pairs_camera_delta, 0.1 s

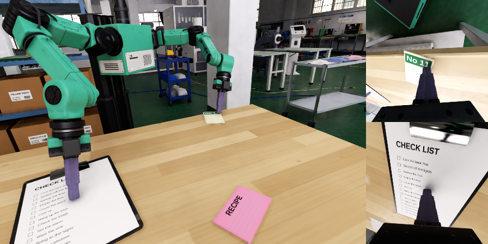R -256 168 457, 2 99 10, 81 -8 59, 0. L 168 -53 912, -13 99 1, 93 12 34, 0. Camera 336, -6 -92 -39

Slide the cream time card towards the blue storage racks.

R: position x=+4 y=+3 z=+7 rotation rx=+0.4 ry=-0.1 rz=+0.1 | L: position x=+2 y=+2 z=+5 rotation rx=+0.6 ry=-0.1 rz=+0.0
